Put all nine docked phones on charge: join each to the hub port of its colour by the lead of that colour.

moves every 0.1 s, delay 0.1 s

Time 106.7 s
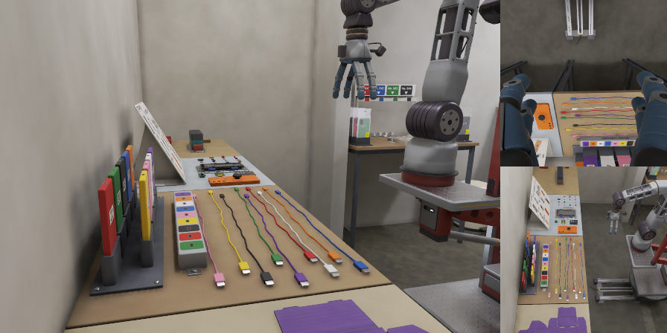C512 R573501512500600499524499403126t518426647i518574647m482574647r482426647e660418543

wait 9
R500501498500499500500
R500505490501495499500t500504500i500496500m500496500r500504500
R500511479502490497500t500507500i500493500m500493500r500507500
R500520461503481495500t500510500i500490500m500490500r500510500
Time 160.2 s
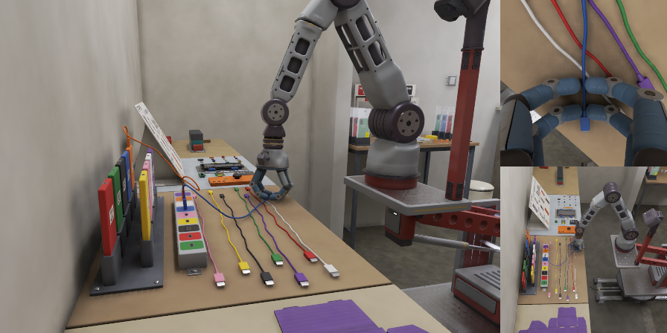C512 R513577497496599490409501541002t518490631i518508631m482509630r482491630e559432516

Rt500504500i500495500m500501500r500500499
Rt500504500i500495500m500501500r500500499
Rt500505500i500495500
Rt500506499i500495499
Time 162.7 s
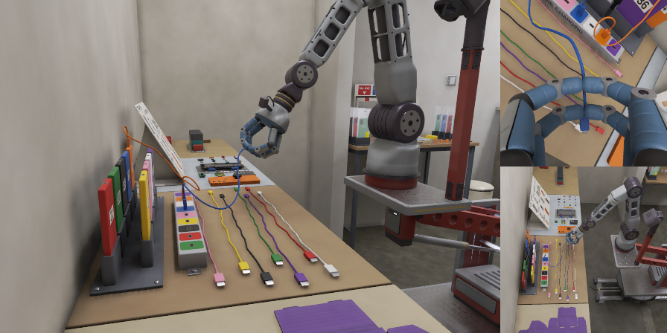C512 R494535483436573477434463566000t518493632i518505632m482507631r482492631e592419522

R451463475480511522500i500484489m500487492r500513492
R448467475479511521500t500511492i500483488m500486491r500514491
R444472476478510520500
R442478477478508519500
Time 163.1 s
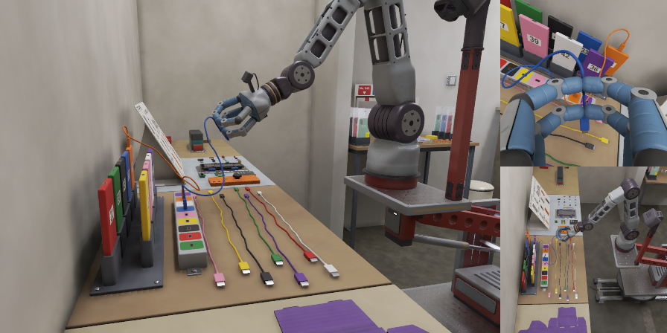C512 R475520474415545473456467583000t518493632i518505632m482507631r482492631e585421518

R439484478479507519500
R436490478480506518500
R435499479481504517500
R437506481483503516500
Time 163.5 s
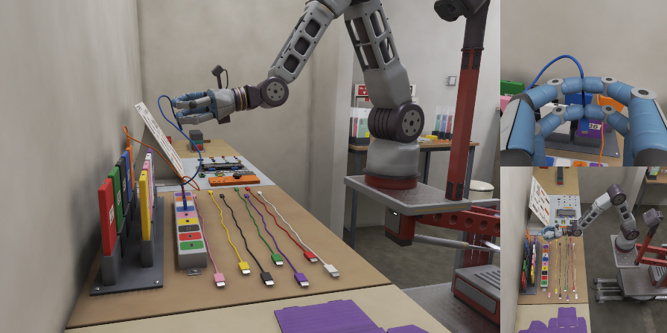C512 R445510463404509474473489596000t518493632i518505632m482507631r482492631e558436505

R445515485488502512500
R457519489493502508500
R473519494
R487516497
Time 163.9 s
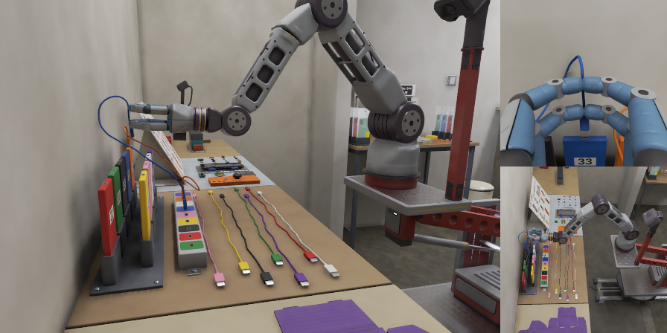C512 R425514457403491477477500597000t518493632i518505632m482507631r482492631e543449498

R495508500i500485489m500488492r500513492
Rt500507495i500489493m500492495r500508495
R500500500i500490494m500493496r500507496
hold
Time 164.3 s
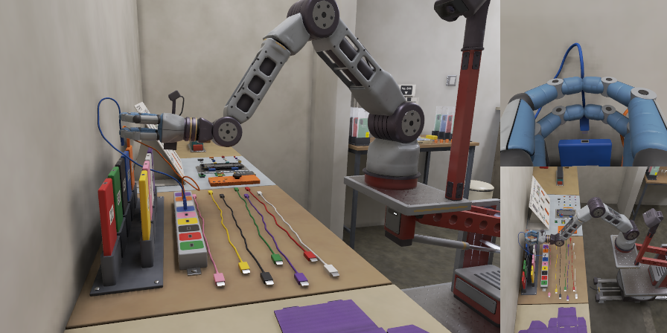C512 R422518456403490477477500597000t518493632i518505632m482507631r482492631e539454497

hold
hold
hold
R503503501499500503500
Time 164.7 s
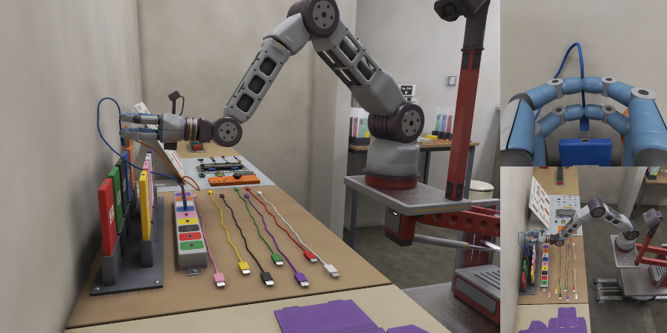C512 R422518456403490477477500597000t518493632i518505632m482507631r482492631e539454497

R507506501498500506500
R506507501499500505500
R502504500
R499503500
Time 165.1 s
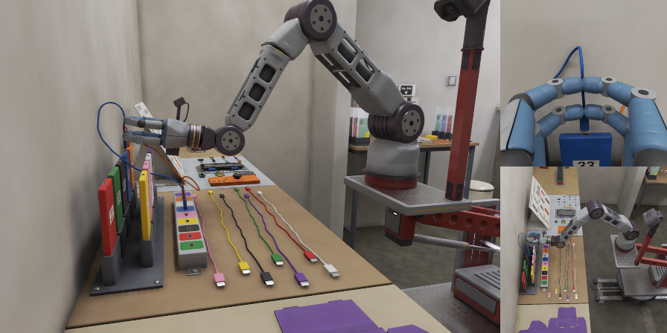C512 R424520457404484477477500597000t518493632i518505632m482507631r482492631e537456496

R499503500
R499503500
R499503500
R499503500
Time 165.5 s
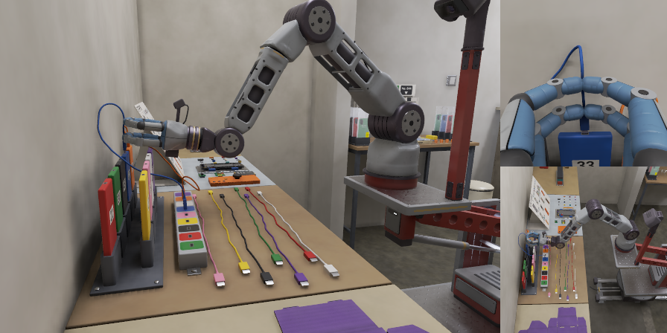C512 R423521457404483477477500597000t518493632i518505632m482507631r482492631e536457496

R500504500m500492495
Rt500508494i500488492m500491494r500509494
Rt500509493i500487491m500489493r500511493
Rt500510493i500485490m500488492r500512492
Rt500511492i500484489m500487491r500513491
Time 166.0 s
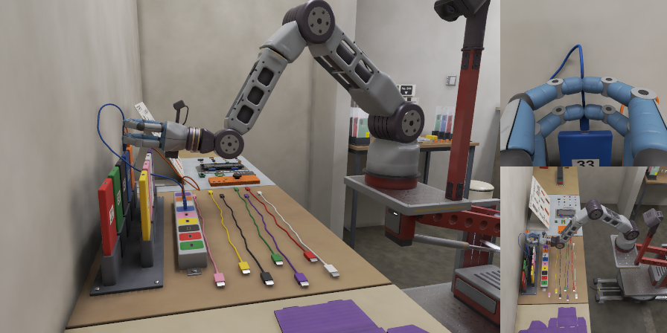C512 R423521457404483477477500597000t518493632i518505632m482507631r482492631e536458495

Rt500512491i500483487m500485490r500515490
R499504500
R499505499i500483488
R500507500
R500509500
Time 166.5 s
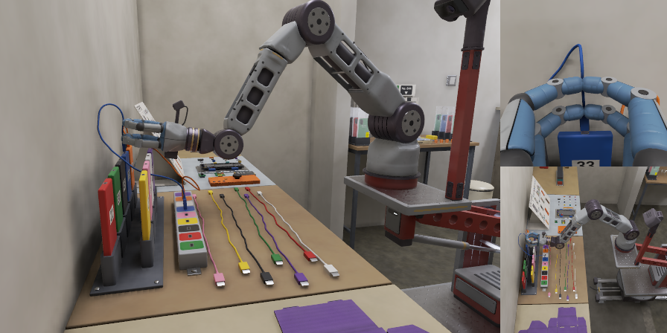C512 R423522457404483477477500597000t518493632i518505632m482507631r482492631e536458495

R500510500
R500512500
R501513500
R501513500
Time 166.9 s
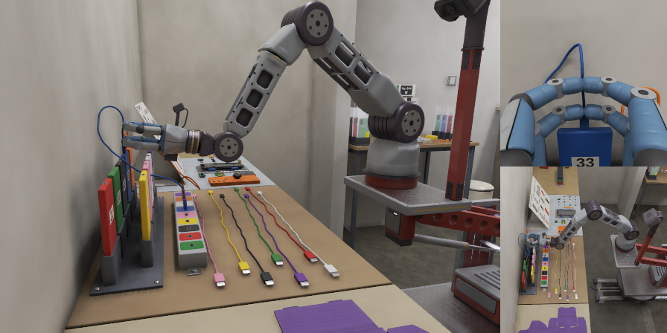C512 R423523457404482477477500597000t518493632i518505632m482507631r482492631e535459495

R500515499
R500517499
R501519500
R499501500500500500500
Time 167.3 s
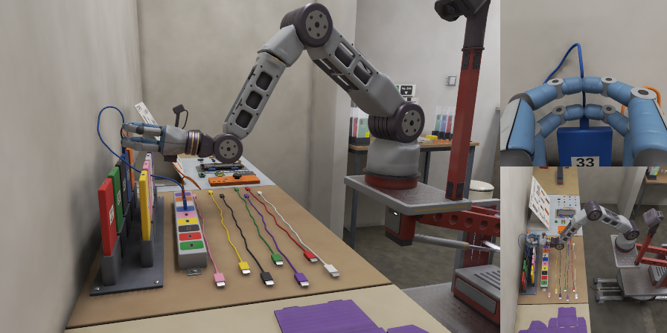C512 R423523457404481478477500597000t518493632i518505632m482508631r482493631e534460495

R500501500500500498500i500483488
R501502500500500499500
R500502499
hold
